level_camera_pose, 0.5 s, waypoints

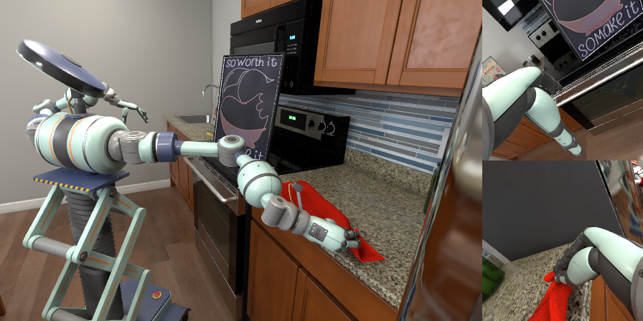R 309 402 595, 82 39 42, 45 1 -89, 0, tips 15 38 125, 23 48 125, 7 52 126, -10 43 55. L -563 272 1396, 14 99 9, -84 17 -52, 96, tips 15 12 123, 21 -106 124, 4 -106 125, -13 -107 122. Camera 1388, 1 32 95, 100 -3 0
R577600399582539542545501411000t500500500i500500500m500500500r500500500 L359568599514599509416517448096t500500500i500500500m500500500r500500500

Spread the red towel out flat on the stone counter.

R571609394584532543545501411000t502520493i497492497m498489495r500501500
